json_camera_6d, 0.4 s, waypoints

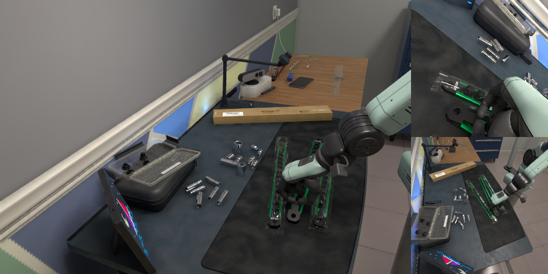R 221 164 807, 5 88 47, -90 -16 40, 0, tips 17 36 106, 19 55 108, 7 44 66, -10 42 58, -22 41 53. Camera 561, -5 -88 -47
{"arm": {"position": [0.221, 0.164, 0.807], "rotation": [-0.425, 0.446, -0.788, -0.904, -0.157, 0.399], "gripper": 0.000, "thumb": [0.017, 0.036, 0.106], "index": [0.019, 0.055, 0.108], "middle": [0.007, 0.044, 0.066], "ring": [-0.010, 0.042, 0.058], "little": [-0.022, 0.041, 0.053]}}

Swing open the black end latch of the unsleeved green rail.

{"arm": {"position": [0.210, 0.158, 0.776], "rotation": [-0.420, 0.447, -0.790, -0.906, -0.154, 0.395], "gripper": 0.000, "thumb": [0.017, 0.038, 0.105], "index": [0.019, 0.052, 0.106], "middle": [0.007, 0.044, 0.067], "ring": [-0.010, 0.042, 0.060], "little": [-0.021, 0.040, 0.054]}}
